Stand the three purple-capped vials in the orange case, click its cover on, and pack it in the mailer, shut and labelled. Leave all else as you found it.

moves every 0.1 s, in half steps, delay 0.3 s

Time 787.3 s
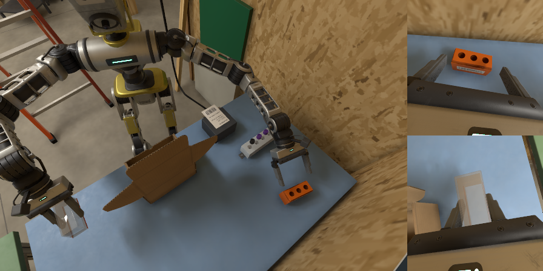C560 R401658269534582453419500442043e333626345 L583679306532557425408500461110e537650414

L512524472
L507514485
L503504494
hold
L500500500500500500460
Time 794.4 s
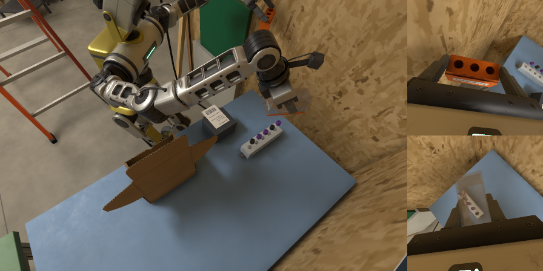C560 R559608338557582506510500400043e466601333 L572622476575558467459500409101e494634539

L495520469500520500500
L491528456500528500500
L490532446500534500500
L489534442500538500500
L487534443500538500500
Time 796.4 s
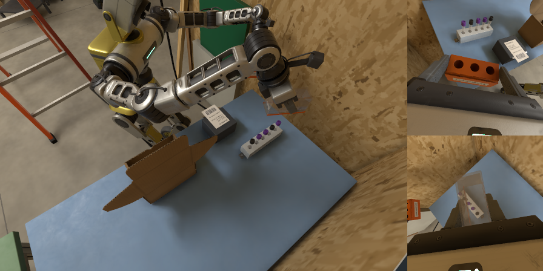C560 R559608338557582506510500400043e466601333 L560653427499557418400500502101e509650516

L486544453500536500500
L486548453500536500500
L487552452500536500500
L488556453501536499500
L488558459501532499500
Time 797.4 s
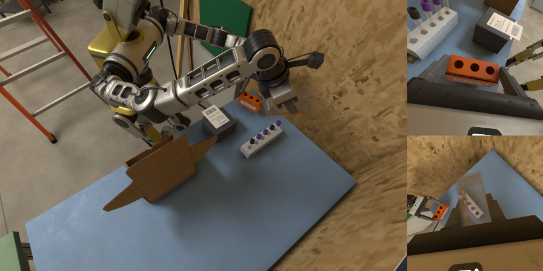C560 R559608338557582506510500400043e466601333 L553681404451557434420500559101e518651476

L500504500500502500500
hold
hold
L501500501500500500510
hold
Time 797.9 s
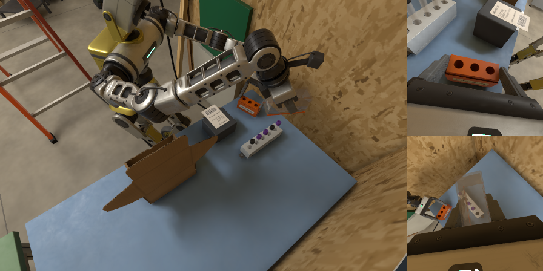C560 R559608338557582506510500400043e466601333 L553687404450557435420500560101e517653474

hold
hold
L500496500
L504472504
L510446510500498500500
L514436506501490499500
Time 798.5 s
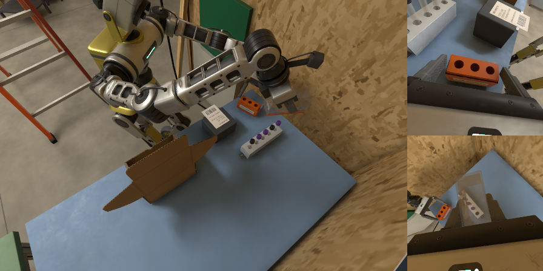C560 R559608338557582506510500400043e466601333 L553687404450557435420500560110e517653473

L518438496501482499488
L523452486503472500500
L525466477504466502489
L523478472504462502500
L522486471503462500492
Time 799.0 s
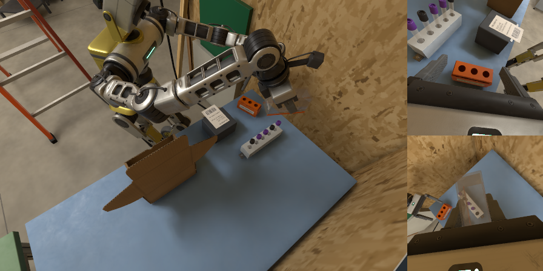C560 R559608338557582506510500400043e466601333 L556674405456558432416500555098e518649478

L521494472504462499500
L522500474504464499491
L521502472503464500500
L519502471503462500491
L521502472503462500500
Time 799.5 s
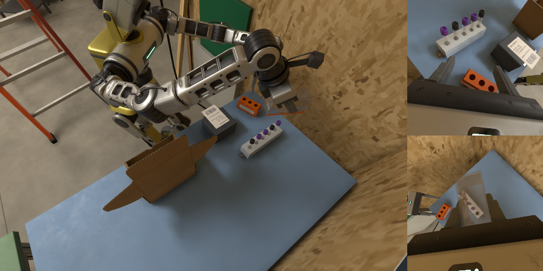C560 R559608338557582506510500400043e466601333 L562668397481561423403498523079e518650484

L521504472504462502491
L521504472506462500500
L519504471504462499491
L521504472504460499500
L519506474504460502491
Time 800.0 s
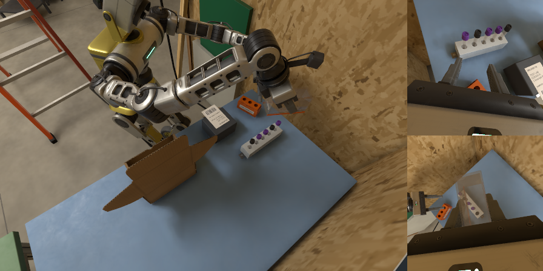C560 R559608338557582506510500400043e466601333 L568669390508564423401497488052e518650485

L519504474504462502500
L519504476503464500495
L516500482503468500500
L510500488503476500500
L504500493
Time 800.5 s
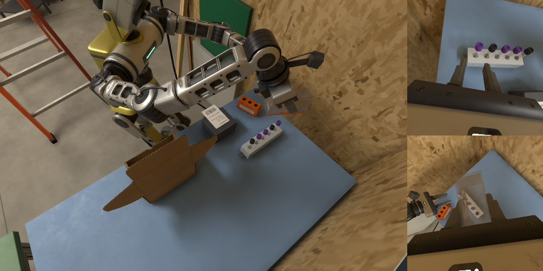C560 R559608338557582506510500400043e466601333 L573671382534567434412499453034e519647479

hold
L501500501
hold
L500502497
L501508480500502500500
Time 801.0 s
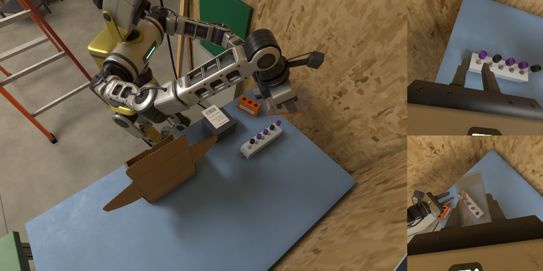C560 R559608338557582506510500400043e466601333 L576671379545568442421500439029e519646474

L501514460500504500500
L507522452500504500500
L514528457500504500500
L518530464
L518528472
L510518485
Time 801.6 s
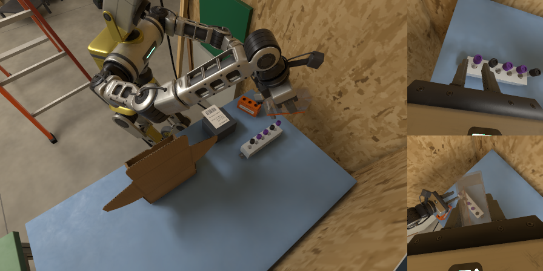C560 R559608338557582506510500400043e466601333 L577674372543568441420500441029e517646467

hold
hold
L500500500501500499471
L500500500
hold
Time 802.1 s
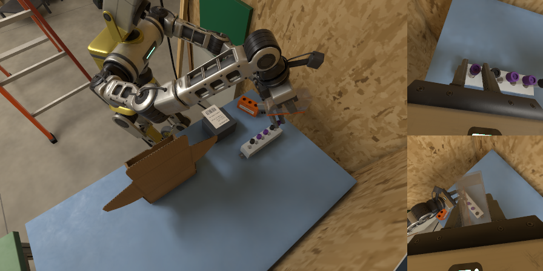C560 R559608338557582506510500400043e466601333 L580679366543568441419500441029e515646457

hold
hold
hold
L500472500
L500444500
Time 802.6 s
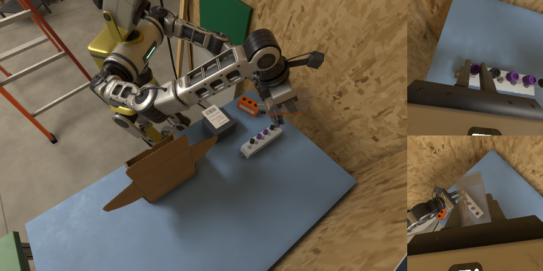C560 R559608338557582506510500400043e466601333 L580679366543568441419501441019e515646457

L497426500
L491426505
L470440520499498501500
L447460540
L429478553500494500500
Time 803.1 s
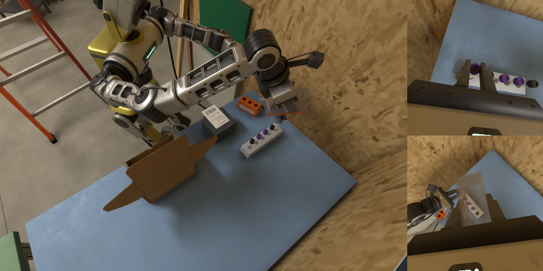C560 R559608338557582506510500400043e466601333 L580669366543568441419501441019e516641458

L421492562501492501500
L418500567501486501500
L420502570501482501500
L420502570500476500500e496518554
L423502567501472501500e496512540
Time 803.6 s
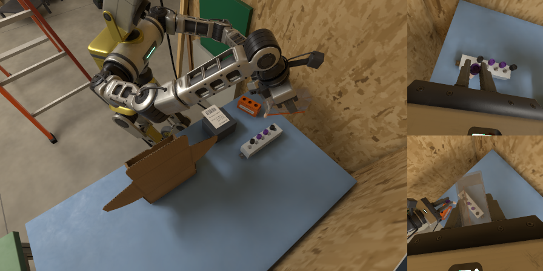C560 R559608338557582506510500400043e466601333 L565659377546568442422500438019e520640475

L436500552501476501500
L455500534501482501500
L475500518
hold
hold
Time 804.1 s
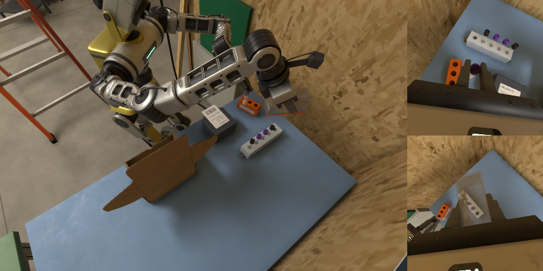C560 R559608338557582506510500400043e466601333 L545658395557568453436500423019e519643489

hold
hold
hold
hold
L499500499
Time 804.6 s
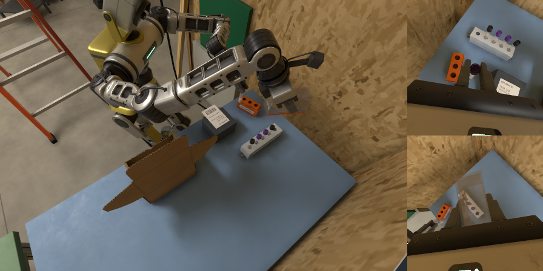C560 R559608338557582506510500400043e466601333 L542658397558568456439500420019e519643489

hold
hold
hold
L516502523
L533506543
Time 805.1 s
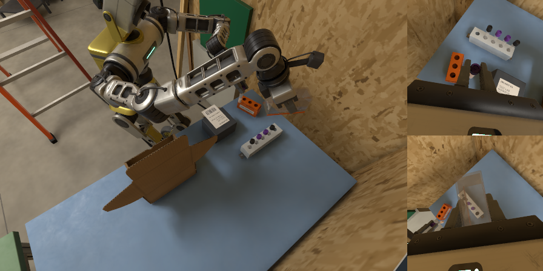C560 R559608338557582506510500400043e466601333 L542658397558568456439500421019e519643489

L538510552
L534514548
L522520529
L508530512
L501534501
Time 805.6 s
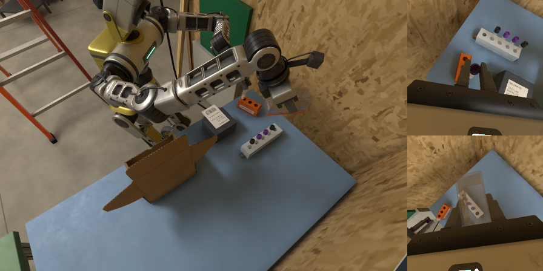C560 R559608339557582506510500400043e466601333 L547660404558568456439500421019e518644497

L500536500
L500546500
L500554500
L500554500
L500550500
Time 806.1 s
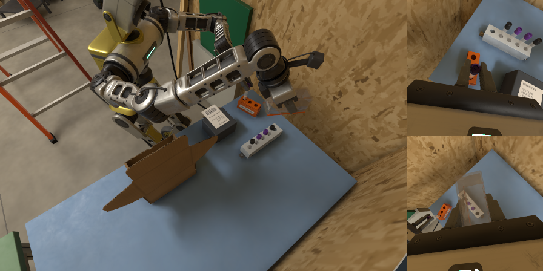C560 R559608338557582506510500400043e466601333 L550667408558568456439500421019e516648502

L500530500
hold
hold
hold
hold
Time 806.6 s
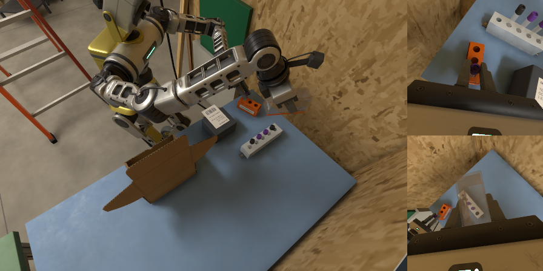C560 R559608338557582506510500400043e466601333 L550680408558568456439500421019e513654503

L501500501
hold
hold
hold
L500498500500500500510
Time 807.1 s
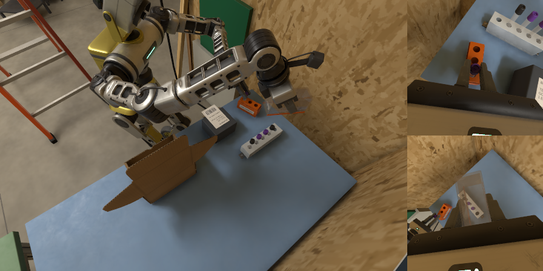C560 R559608338557582506510500400043e466601333 L550680408558568456439500421019e513654503

hold
hold
hold
L499488501
L494468506
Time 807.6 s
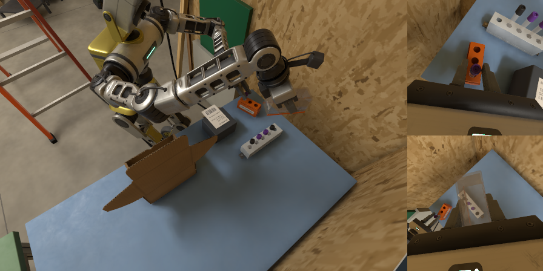C560 R559608338557582506510500400043e466601333 L550680408558568456439500421029e513654503

L493452498e510470499
L495450483500504500500e513472482
L502460462500508500500e515480466
L511478445500510500500
L516490427500512500500
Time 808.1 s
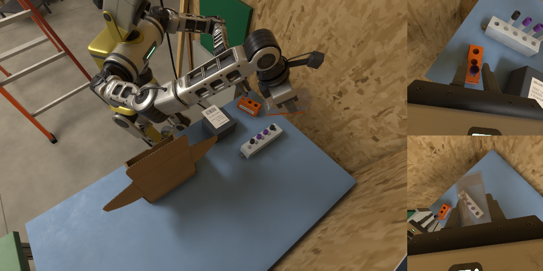C560 R559608339557582506510500400043e466601333 L549674409558568456439500420029e514651503

L518498414500516500500
L521502406500518500500
L522508404500518500500
L524510406499516499500
L522510407499516499500
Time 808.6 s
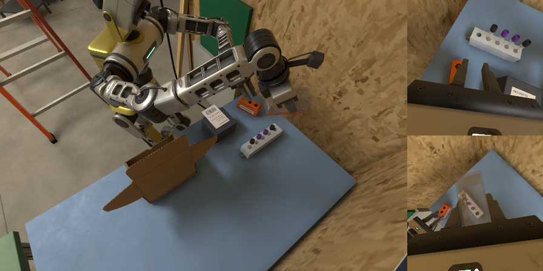C560 R559608338557582506510500400043e466601333 L552668392553568450431500427029e518648489

L518510420499514499500
L514506440499512499500
L509502463
L505500485
hold
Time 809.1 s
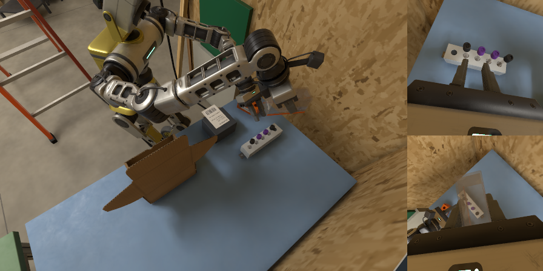C560 R559608338557582506510500400043e466601333 L558670367545568443421500439029e518646468

L501500501500500500500
hold
hold
L507510490
L515522481
L518530475
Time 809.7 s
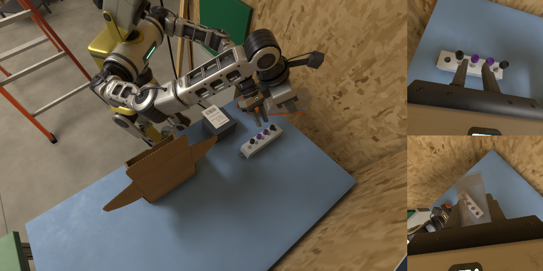C560 R559608338557582506510500400043e466601333 L559671362543568441419500441029e517646463

L518530475
L515526478
L513520482
L509512489
hold
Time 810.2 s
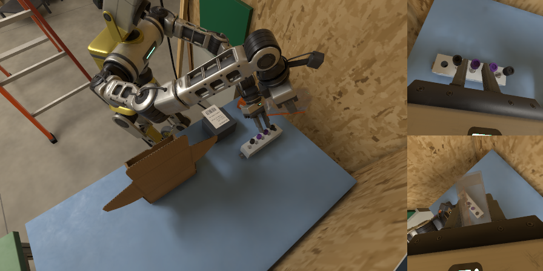C560 R559608338557582506510500400043e466601333 L563676357543568441419500441029e515647457

hold
L500500500500500500471
hold
hold
hold
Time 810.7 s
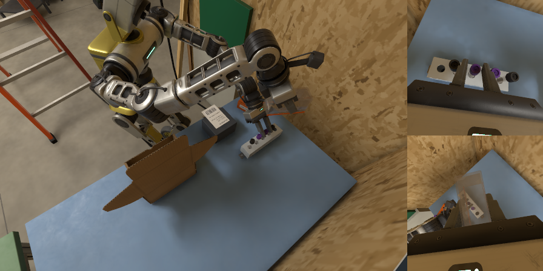C560 R559608338557582506510500400043e466601333 L565679355543568441419500441029e513647454

hold
hold
L500472500
L499444501
L498424504
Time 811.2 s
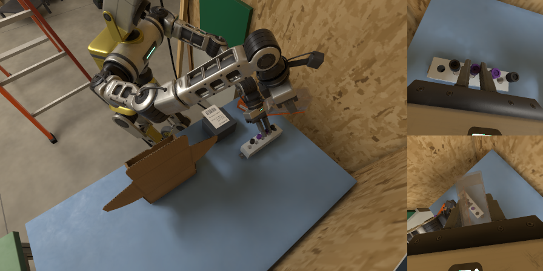C560 R559608338557582506510500400043e466601333 L565679355543568441419500441019e513647454

L497420511500498500500
L488430536500492500500
L477448563500484500500
L477464586500480500500
L478478598500478500500
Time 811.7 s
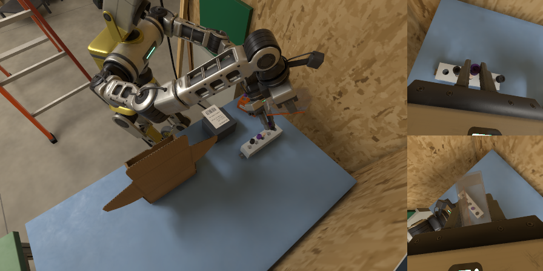C560 R559608338557582506510500400043e466601333 L564665356544568441420500441019e515640454

L482494606501478501500
L487508609500480503500
L493522606500484503500
L496534600501488501500
L495534579500492500500
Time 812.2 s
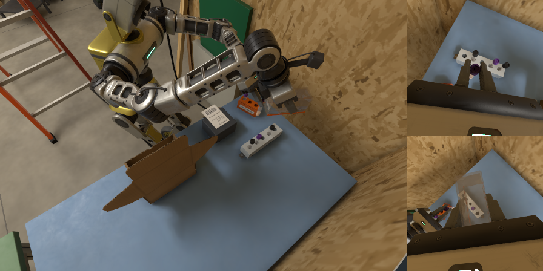C560 R559608338557582506510500400043e466601333 L558655379554568450431501427019e520639475

L493528556500494500500
L494516528
hold
L500502500
hold
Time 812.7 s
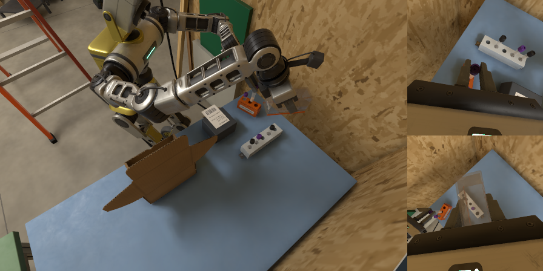C560 R559608339557582506510500400043e466601333 L557662402558568455439500421019e518645496

hold
hold
L500512500
L500526500
L500532500
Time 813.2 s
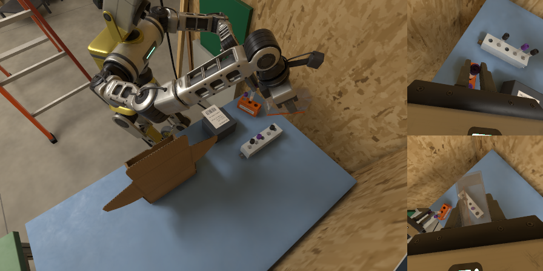C560 R559608338557582506510500400043e466601333 L556663403558568456440500420019e518645497

L500534500e497508506
L500542500
L500548500
L501548501
L500540500
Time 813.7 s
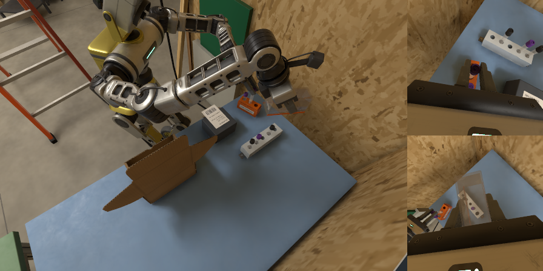C560 R559608338557582506510500400043e466601333 L556669403558568456440500420019e517648498

L500522500
hold
hold
L500500500501500501510
hold
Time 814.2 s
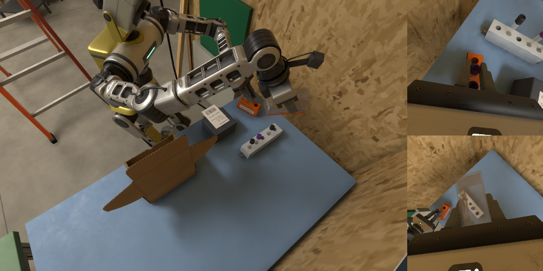C560 R559608338557582506510500400043e466601333 L556680403558568456440500420019e515652499

L500500500500500500500
hold
R496500498 L499496501
R479496495 L496478504
R458494490 L491456503
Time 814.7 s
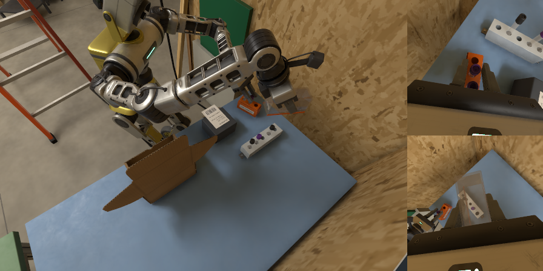C560 R559608338557582506510500400043e466601333 L556680403558568456440500420029e515652498

R434490486 L489448488500502500500
R418488484 L489454471500506500500
R411488482 L493468457500508500500
R409486482 L494482442500510500500
R411486482 L493494423500514500500
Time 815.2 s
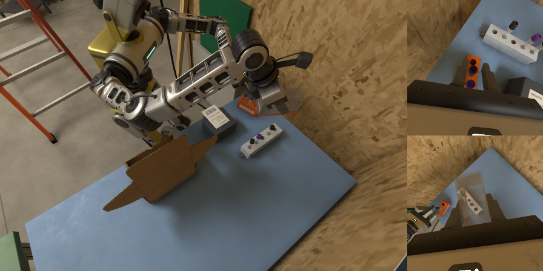C560 R550607337558582505510500400043e459603325 L555672403558568455439500421029e516649498

R417488482 L492502408500518500500
R434492486 L494506401500518500500
R454494492 L494510401499518499500
R477496497 L495512402499516499500
R493498498 L495510408500516500500
